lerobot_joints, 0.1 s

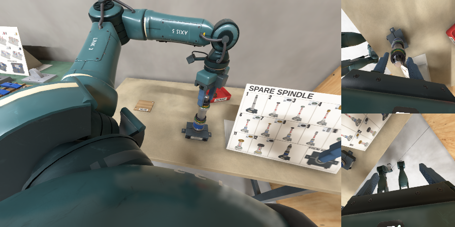R joints 110 44 -89 113 -71 98 -109, 387 -155 275, 0 0 -100, 0 -100 0, 110. L joints 119 50 -110 111 -72 86 142, 421 212 227, 0 0 -100, 100 -8 0, 49. Torso joints 336. Base. Head 46 46. Camera 85 58 505, 48 50 -72, 72 -69 0
{"right_j1.pos": 110.0, "right_j2.pos": 43.7, "right_j3.pos": -88.5, "right_j4.pos": 113.2, "right_j5.pos": -70.5, "right_j6.pos": 98.0, "right_j7.pos": -108.9, "right_grip.pos": 100, "left_j1.pos": 118.8, "left_j2.pos": 49.6, "left_j3.pos": -110.0, "left_j4.pos": 110.7, "left_j5.pos": -72.2, "left_j6.pos": 86.2, "left_j7.pos": 142.5, "left_grip.pos": 45, "t1.pos": 336.5, "forward.pos": 0.0, "left.pos": 0.0, "turn_left.pos": 0.0, "pan.pos": 46.1, "tilt.pos": 46.0}

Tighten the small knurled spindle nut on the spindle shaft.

{"right_j1.pos": 110.0, "right_j2.pos": 43.8, "right_j3.pos": -88.5, "right_j4.pos": 113.2, "right_j5.pos": -70.5, "right_j6.pos": 98.0, "right_j7.pos": -108.9, "right_grip.pos": 100, "left_j1.pos": 118.9, "left_j2.pos": 49.6, "left_j3.pos": -110.1, "left_j4.pos": 110.7, "left_j5.pos": -72.2, "left_j6.pos": 86.2, "left_j7.pos": 145.0, "left_grip.pos": 9, "t1.pos": 336.4, "forward.pos": 0.0, "left.pos": 0.1, "turn_left.pos": 0.0, "pan.pos": 46.0, "tilt.pos": 46.0}
